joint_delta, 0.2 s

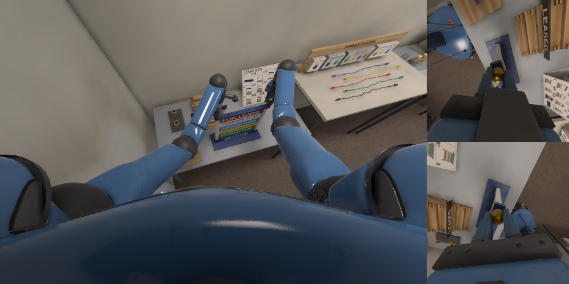R joints 13 46 54 0 -100 -148, 670 -356 369, 0 0 -100, -71 -70 0, 26. L joints -26 38 69 0 -107 101, 588 -37 368, 0 0 -100, 96 -27 0, 26. Torso joints 835. Base. Camera 92 -3 1039, 43 -1 -90, -3 -100 0

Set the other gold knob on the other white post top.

R500501499500500500474 L499500494500506501474 B500500500
